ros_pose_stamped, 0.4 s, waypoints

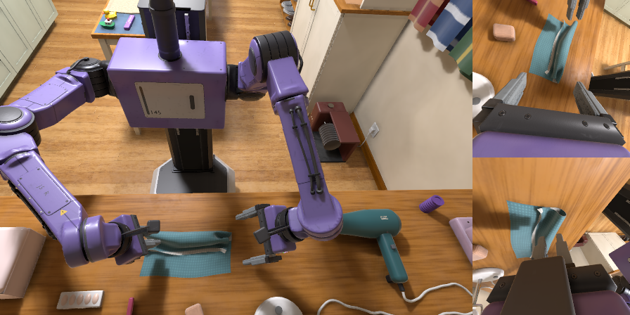R 527 -22 77, -30 31 -90, -89 -42 15, 22. L 547 215 127, -6 -59 -81, -97 -14 17, 94. Base. Camera 737 146 740, -57 7 -82, 3 100 6
right_pose: {position: {x: 0.5275, y: -0.0222, z: 0.0769}, orientation: {x: -0.815, y: 0.536, z: 0.217, w: 0.049}}
right_gripper: {position: 0.0219}
left_pose: {position: {x: 0.5473, y: 0.2148, z: 0.1274}, orientation: {x: 0.735, y: -0.602, z: 0.172, w: 0.259}}
left_gripper: {position: 0.0940}
base: {forward: 0.0000, left: 0.0000, turn_left: 0.000}

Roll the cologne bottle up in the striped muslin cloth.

right_pose: {position: {x: 0.5101, y: 0.0057, z: 0.0744}, orientation: {x: -0.903, y: 0.407, z: 0.130, w: 0.039}}
right_gripper: {position: 0.0269}
left_pose: {position: {x: 0.5469, y: 0.2144, z: 0.1274}, orientation: {x: 0.734, y: -0.603, z: 0.172, w: 0.260}}
